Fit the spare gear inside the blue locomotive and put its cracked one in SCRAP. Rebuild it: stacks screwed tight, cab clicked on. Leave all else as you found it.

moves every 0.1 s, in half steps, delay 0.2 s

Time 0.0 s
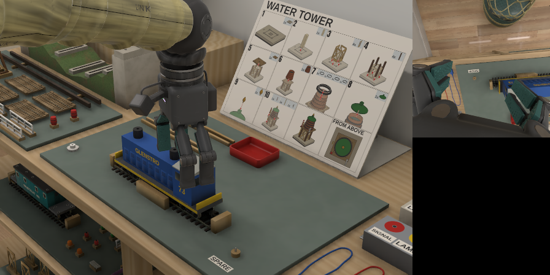C527 R494632488500600500466500594112e440539386

hold
R497498509500506500500
R497496524500516500500
R494494548500530500500
R492492569500544500500
R488490584500554500500e480474594
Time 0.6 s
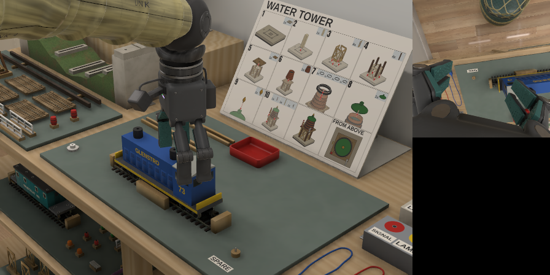C527 R493631491500600500474500597112e439537389

R488490591500560500500e478476601
R489492593500562500500e474480606
R489492593500562500500e469484607
R487494594500562500500e468488605
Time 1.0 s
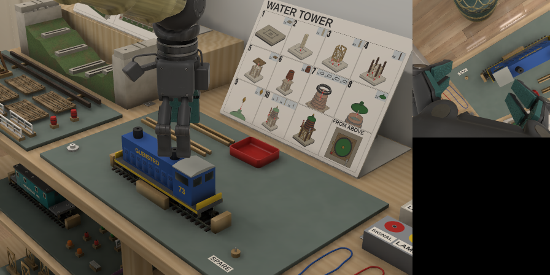C527 R491630509500600500516500599112e435532408

R486494592502562499500e465492604
R489496586502558499500e467498596
R491498575502550499500e472502583
R494498555502536499500e481504560
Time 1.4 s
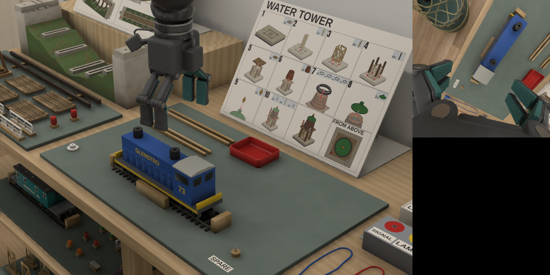C527 R488629529500600500559500581112e428529432

R496500532500522500500
R497500514500510500500
hold
hold
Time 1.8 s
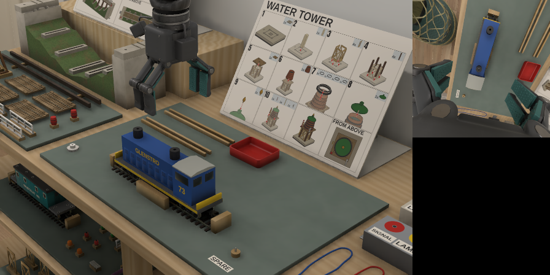C527 R487628540500600499577501564112e423530446

R501502497502498499462
R506516488
R514536478500498500500
R523566467500498500500
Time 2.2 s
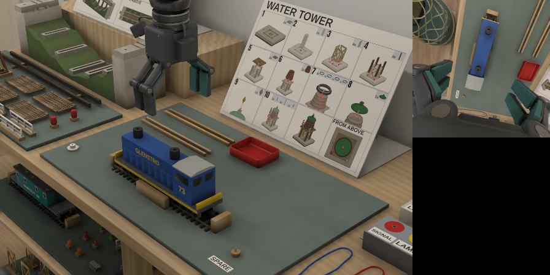C527 R487629540500600500576500565107e423530446

R528588459500498500500e538518488
R529596458500498500500e544524489
R528594459500498500500e541524496
R518574470e532520500
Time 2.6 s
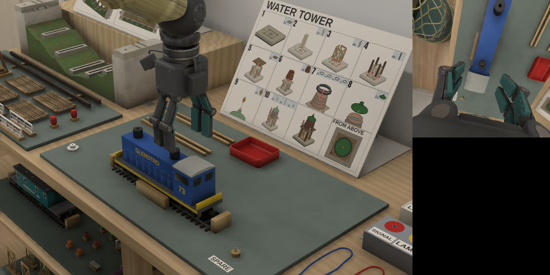C527 R492644532500600500575500566074e428532444

R510550483499498498500
R504524492
hold
hold
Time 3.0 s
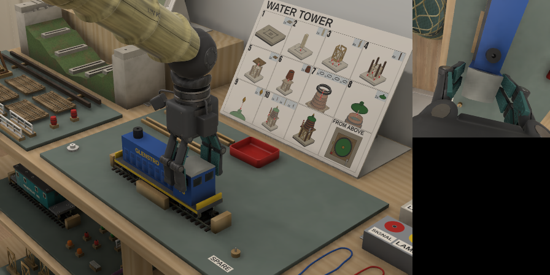C527 R496659526500600500574500567074e435537444

hold
hold
R500500500500500500460
R500500500500500500460
R500500500500500500460
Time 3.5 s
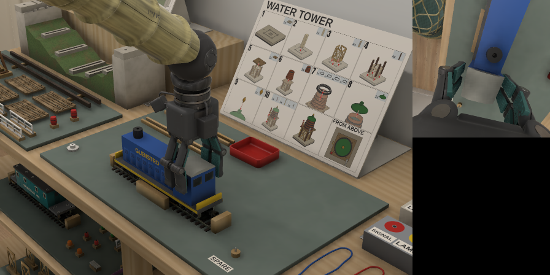C527 R496659527500600500574500567074e435537444

R500500500500500500490
R500500500500500500490
R500500500500500500490
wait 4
R498480501
R498460501
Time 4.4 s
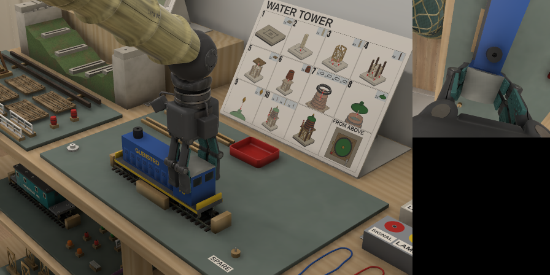C527 R496659526500600500574500567057e435537444

R498438501
R500426500e483482475
R504434502
R515454507
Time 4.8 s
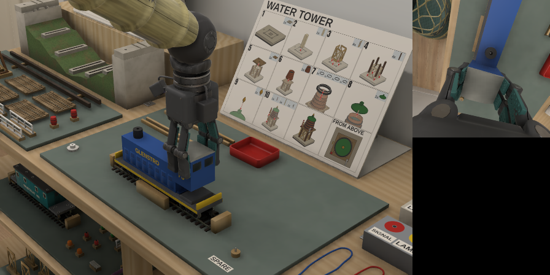C527 R496649527501600500574500567057e433535443

R538474523
R561494535
R571526539
R567556536e555556540
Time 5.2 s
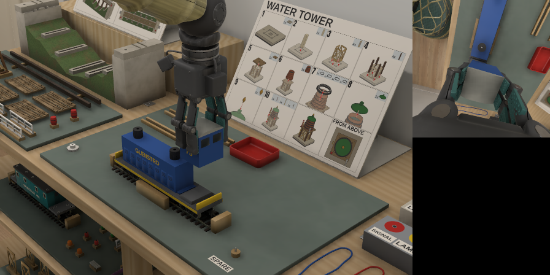C527 R502640530500600500574500567057e432534441

R548578527
R531592517
R517590510
R508580504e527532515
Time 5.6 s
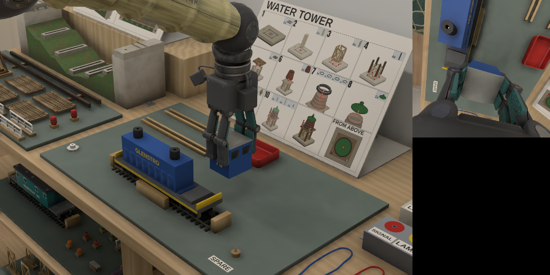C527 R514653537500600499574501567057e443545451

R502556499e519520506
R499530498
R498508501
R498502501
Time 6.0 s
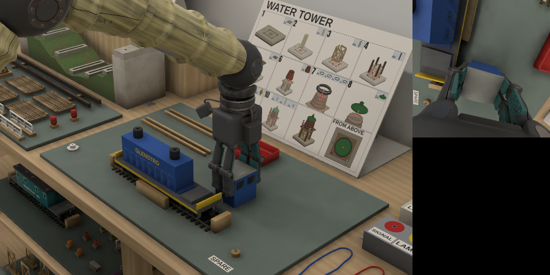C527 R516668537500600500574500567057e449553455

hold
hold
R500500500
hold
hold
